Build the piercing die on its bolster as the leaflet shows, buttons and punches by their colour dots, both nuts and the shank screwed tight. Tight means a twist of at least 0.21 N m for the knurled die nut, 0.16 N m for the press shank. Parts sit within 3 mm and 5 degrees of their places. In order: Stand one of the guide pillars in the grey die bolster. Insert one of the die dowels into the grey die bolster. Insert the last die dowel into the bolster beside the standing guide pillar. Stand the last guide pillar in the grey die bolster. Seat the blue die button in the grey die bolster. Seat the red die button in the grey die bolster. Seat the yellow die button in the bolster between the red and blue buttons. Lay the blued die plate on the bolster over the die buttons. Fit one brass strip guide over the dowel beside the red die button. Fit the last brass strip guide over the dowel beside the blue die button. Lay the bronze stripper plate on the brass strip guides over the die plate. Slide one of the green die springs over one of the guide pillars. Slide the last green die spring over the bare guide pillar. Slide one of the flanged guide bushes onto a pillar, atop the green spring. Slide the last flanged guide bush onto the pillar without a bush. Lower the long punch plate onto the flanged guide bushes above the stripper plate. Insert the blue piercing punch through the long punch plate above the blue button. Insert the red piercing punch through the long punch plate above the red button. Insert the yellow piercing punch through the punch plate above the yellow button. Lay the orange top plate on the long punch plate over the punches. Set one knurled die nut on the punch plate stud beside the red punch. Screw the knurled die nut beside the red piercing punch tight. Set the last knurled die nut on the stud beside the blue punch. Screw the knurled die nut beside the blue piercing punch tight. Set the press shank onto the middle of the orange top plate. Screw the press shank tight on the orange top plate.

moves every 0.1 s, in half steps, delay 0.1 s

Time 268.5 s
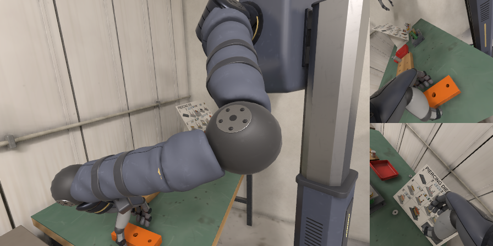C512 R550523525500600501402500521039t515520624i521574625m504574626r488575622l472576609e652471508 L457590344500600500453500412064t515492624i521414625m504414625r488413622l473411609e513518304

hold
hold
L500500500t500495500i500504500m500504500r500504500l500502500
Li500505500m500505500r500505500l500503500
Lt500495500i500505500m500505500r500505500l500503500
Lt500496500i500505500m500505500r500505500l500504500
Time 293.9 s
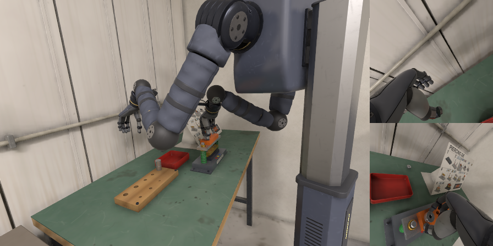C512 R517560446500600500478500598018t514525624i516570626m507545563r490543556l478542551e594546439 L430548454500600500587500451059t515490625i521416626m504416626r488416622l472414610e478535374

Rm500499509r500499505l501496505
Ri499500499r500499503l500499504
R500500502500496500500m500500504r500498503l500500503
R500500502500460500500m500500502r500498503l501500503e520500559
R502500500500420500500m500500502r500499503l501499503e546498602
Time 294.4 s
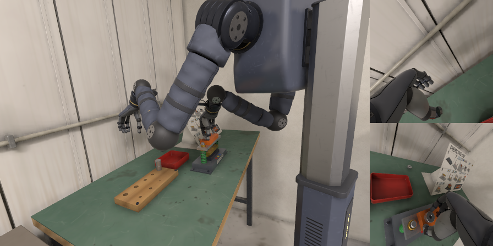C512 R517560446500600500477500597021t515522624i515572625m507543572r490540562l478540557e594546439 L430548454500600500587500451059t515490625i521416626m504416626r488416622l472414610e478535374

R504500503500400500500
R502500502498396500500r500501501e560480606
R500500500498394500500r500501501
R500498498498394502500r500501501
R500498498498396502500
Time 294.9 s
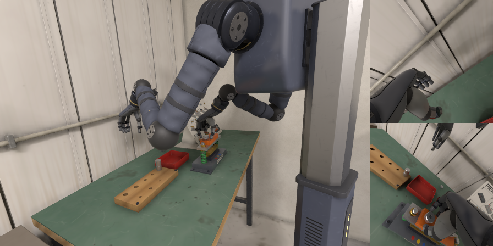C512 R517560447501600500411501545021t515522624i515572625m507543574r490540565l479539560e606542467 L430548454500600500587500451059t515490625i521416626m504416626r488416622l472414610e478535375

R502498500498396502500
R502500502498394500500
R502500502498396500500
R500498502498396502500
R498498502498396502500
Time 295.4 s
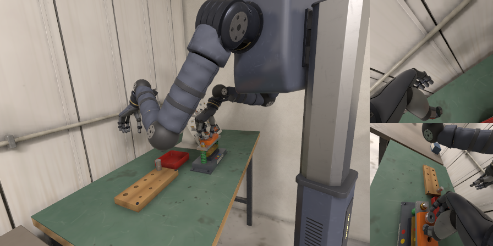C512 R517560446501600502418502443021t515522624i515572625m507543574r490540566l479539560e608526492 L430548454500600500587500451059t515490625i521416626m504416626r488416622l472414610e478535374

R498498502498396500500
R500498500498396500500
R500498500498394500500
R498498500498394498500
R498498500498396498500
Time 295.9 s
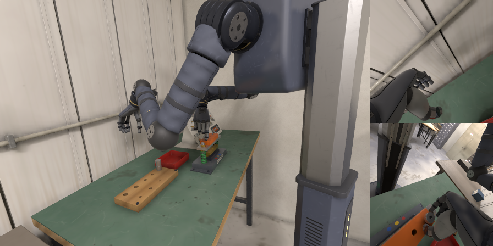C512 R517560447499600501502501400021t515522624i515572625m507543574r490540566l479539560e589514499 L430548454500600500587500451059t515490625i521416626m504416626r488416622l472414610e478535375

R500500498500396498500
R500500498500394500500
R500498500500394500500e414454472
R500498500500396498500
R500500502502396498500
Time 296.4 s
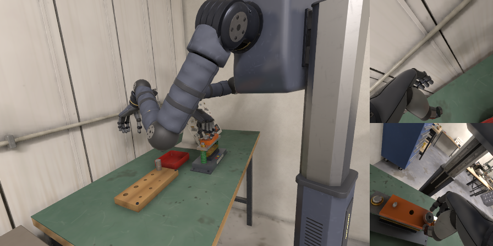C512 R517560446499600500584501446021t515522624i515572625m507543574r490540566l479539560e565506492 L430548454500600500587500451059t515490625i521416626m504416626r488416622l472414610e478535375

R500500500502396498500
R500498500502400500500
R500498500500436500500
R502500500500476498500
hold
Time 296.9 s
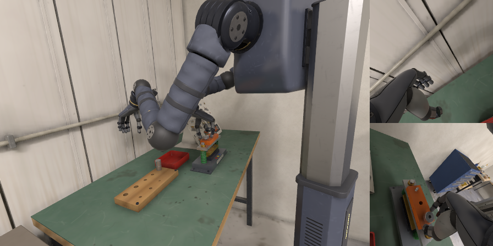C512 R517560446500600499598500521021t515522624i515572625m507543574r490540566l479539560e553498485 L430548454500600500587500451059t515490625i521416626m504416626r488416622l472414610e478535375

hold
Rt500503500i500498500
Rt500505500i500496500
hold
Rt500504500i500496500
Rt500504500i500496500
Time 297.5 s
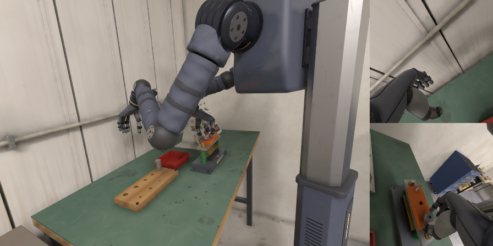C512 R517560446500600500598500521016t515526624i515570625m507543574r490540566l479539560e553498485 L430548454500600500587500451059t515490625i521416626m504416626r488416622l472414610e478535375

Rt500499500i500496500
Ri500496500
Rt500502500i500499500
Rt500508499i501495499m500500499r500500499l500500499
Rt501512497i502491497m500500497r500500497l501500497
R500500500500504500500t501512497i502490497
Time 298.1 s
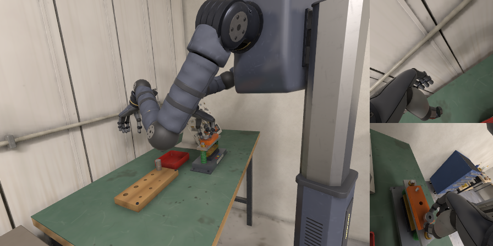C512 R517560446500600500598500521012t515527625i515566625m507543574r490540565l479539559e553498485 L430548454500600500587500451059t515490625i521416626m504416626r488416622l472414610e478535375

R500500500500540500500t501512497i501489497m500500497r500500497
R500500500500580502500m500500497r500500497l501500497
R502500500500600502500m500500497e540514533
R502500500500604500500m500500497r500500497e544502542
R500500500500604500500m500500497r500501497l500500498
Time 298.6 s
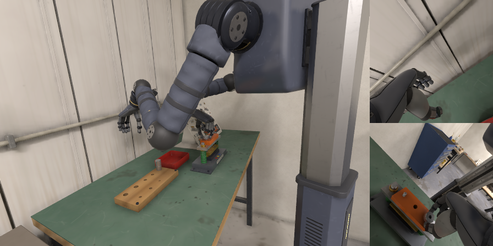C512 R517560446499600500593501463011t515528624i515565625m507543569r490540561l479539555e558502489 L430548454500600500587500451059t515490625i521416626m504416626r488416622l472414610e478535375

R500500500500604500500e573522542
R502500500500604502500m500500497r500501498l500501498
R502500500500604502500
R502500500498604502500
R502500500500604502500t503512497m500501498r499501499l500501499
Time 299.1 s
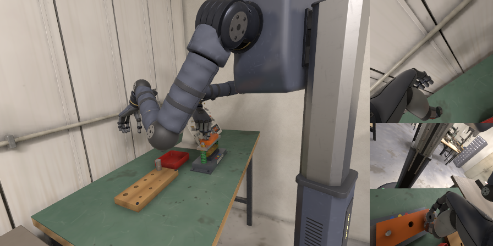C512 R517560447500600501520501402011t514528624i515565625m507543565r490541558l479540552e577507499 L430548454500600500587500451059t515490625i521416626m504416626r488416622l472414610e478535374

R502500498500604500500
R500500498500604500500e585528503
R502500500500602502500m500501499r500501499l500501499
R502500498502602502500
R500502498502604500500e551556460
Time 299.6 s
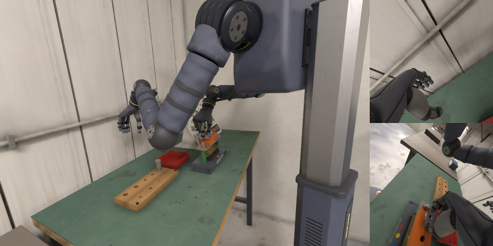C512 R517560447501600500430501428012t515529624i515566625m507545563r490542556l478541551e601514502 L430548454500600500587500451059t515490625i521416626m504416626r488416622l472414610e478535374

R500500498502604500500
R500500498502604502500
R500500498502606500500
R500500498502606500500
R498500498502604500500
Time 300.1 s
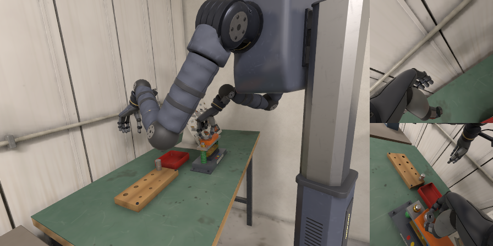C512 R517560447501600499400501509012t515529624i515566625m507545562r490542556l478542551e608531486 L430548454500600500587500451059t515490625i521416626m504416626r488416622l472414610e478535375

R498500498502604498500e448550397
R498500500502604498500
R498500498504596499500
R498498498502586498500e455524374
R500498500502570498500e471520353
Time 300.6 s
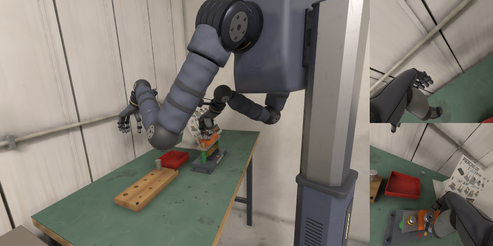C512 R517560447499600499456500590012t515528624i515565625m507545562r490542556l478542551e597544459 L430548454500600500587500451059t515490625i521416626m504416626r488416622l472414610e478535375

R502500498503540496500e486508399
hold
hold
hold
Rt501508498i501493498
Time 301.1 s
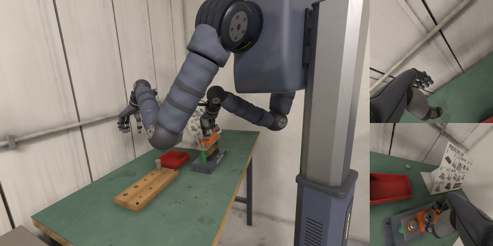C512 R517560447500600500480500598012t515528624i515565625m507545562r490542556l478542551e594546439 L430548454500600500587500451059t515490625i521416626m504416626r488416622l472414610e478535374

Rt500502500i500499500
Rt500499500i500501500
Rt500498500i500502500
Rt500497500i500503500
Rt500495500i500505500m500500501r500500501l500500501
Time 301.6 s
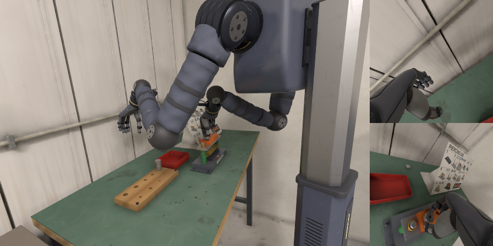C512 R517560447500600500480500598015t515526625i515568625m507545562r490542556l478542551e594546439 L430548454500600500587500451059t515490625i521416626m504416626r488416622l472414610e478535374

Rt500495500i500503500m500499505r500500503l500498504
Rt500497500i500502500m500498507r500499504l500499503
Rm500498507r500498507l501498505
Rm499500506l500500503
R500500500500486500500m499500505r500500504l500500503e506502522
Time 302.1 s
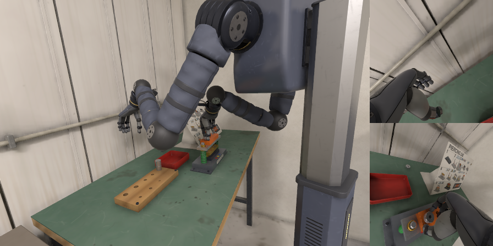C512 R517560447500600500480500598021t515522625i515572625m507543569r490541561l478540555e594546439 L430548454500600500587500451059t515490625i521416626m504416626r488416622l472414610e478535374

R500500500500448500500m500500502r500500502l500500502
R500500502498412500500m500500502r500500502e555498587
R502500500498398500500
R502500500500396500500l501500501
R502500500500394502500e552466613
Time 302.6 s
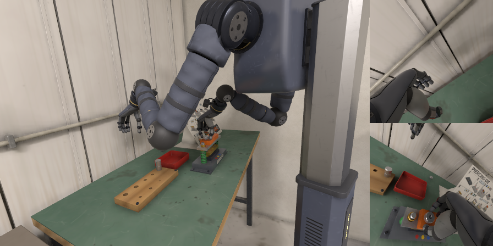C512 R517560447501600500424501566021t515522625i515572625m506543574r490540566l478540558e603545455 L430548454500600500587500451059t515490625i521416626m504416626r488416622l472414610e478535374

R500498500498394502500
R500498500498396500500
R500498502498396500500l500499501
R500500502498394500500
R500500502496396499500
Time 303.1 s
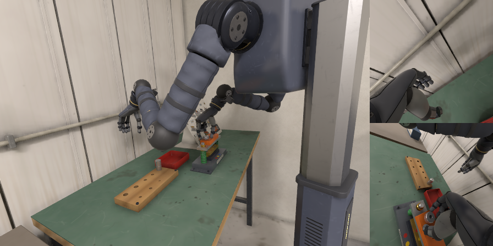C512 R517560447501600502404501473021t515522625i515572625m506543574r490540566l479539559e610533483 L430548454500600500587500451059t515490625i521416626m504416626r488416622l472414610e478535374

R500498502496396499500
R500498502496396501500e443454539
R498498500498396502500
R498498498498394500500
R498498500498394500500
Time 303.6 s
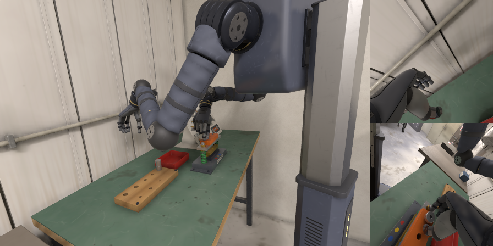C512 R517560447500600501459501409021t515522625i515572625m506543574r490540566l479539560e597519498 L430548454500600500587500451059t515490625i521416626m504416626r488416622l472414610e478535375

R500498500498396498500
R500498500500396498500e403460486
R500500500500394500500
R500500500500394500500e409454475
R500498498500396498500
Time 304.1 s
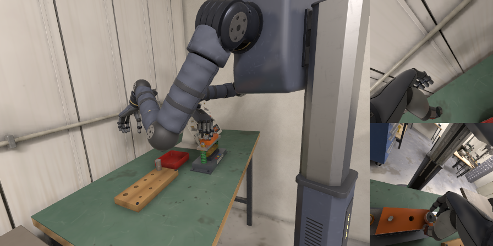C512 R517560447499600500562500422021t515522625i515572625m506543574r490540566l479539560e573510495 L430548454500600500587500451059t515490625i521416626m504416626r488416622l472414610e478535375

R500498500502396498500
R500500500502396498500
R500500500502396500500e447466471
R500500500500410500500
R500498500500448498500
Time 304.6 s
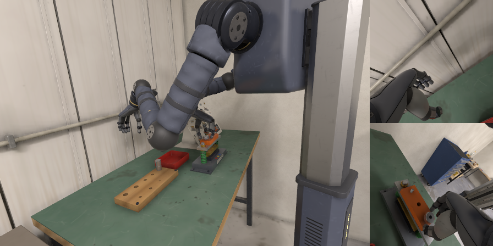C512 R517560447499600500600501499021t515522625i515572625m506543574r490540566l479539560e555500487 L430548454500600500587500451059t515490625i521416626m504416626r488416622l472414610e478535375

hold
hold
Rt500502500i500499500
Rt500506500i500495500
hold
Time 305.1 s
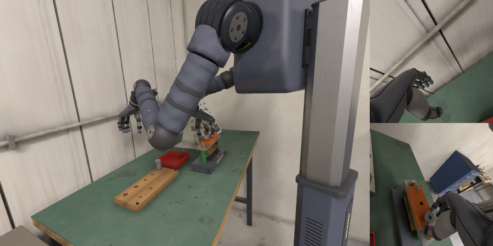C512 R517560447500600500598500521020t515523625i515572625m506543574r490540566l479539560e552498485 L430548454500600500587500451059t515490625i521416626m504416626r488416622l472414610e478535375

Rt500505500i500495500
Rt500505500i500495500
Rt500500499i500495500
Rt500502500i500499500
Rt501506498i501495498r500500499l500501499
Rt501511497i501491497m500500497r500500497l501500497
Rt501513497i501489497
Rm500500497r500500497l501500497
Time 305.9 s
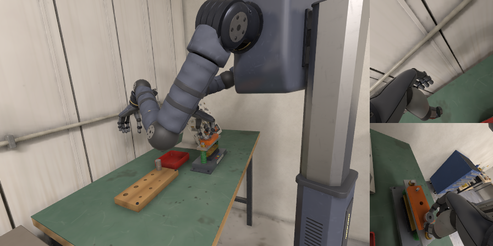C512 R517560447500600500598500521012t515528624i515566625m506543573r490540565l479539559e552498485 L430548454500600500587500451059t515490625i521416626m504416626r488416622l472414610e478535375

R500500500500530500500m500500497r500500497l501500497
R500500500500574500500m500500497
R502500500500598502500i502489497m500500497r500500497l500500498
R502500500500604502500m500500497r500500497l500500498e547508540
R502500500500604500500e554500546
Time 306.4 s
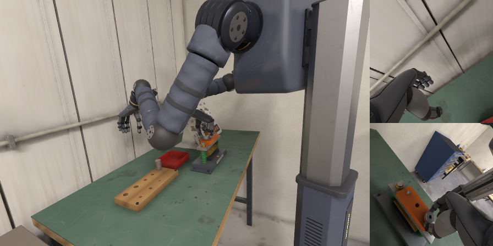C512 R517560447500600500599500485011t515529624i515566625m506543569r490540561l479539555e558502488 L430548454500600500587500451059t515490625i521416626m504416626r488416622l472414610e478535375

R500500500500604500500m500500497r500501498l500501498
R500500500500604502500
R502500500500604502500
R502500500498604502500t503511497m500501498r499501499l500501499
R500502500500604502500
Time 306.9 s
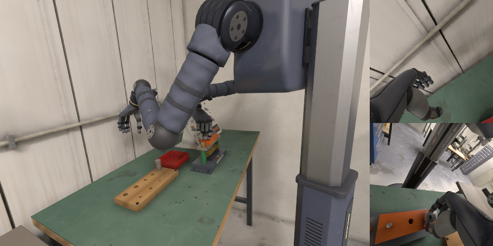C512 R517560447500600501534501406011t514528624i516565625m506543565r490541558l479540552e577507499 L430548454500600500587500451059t515490625i521416626m504416626r488416622l472414610e478535374

R500502500500604500500
R502500500500604500500m500501499r500501499l500501499
R502502500500602502500
R500502500500602502500
R500500498500604500500e554554464
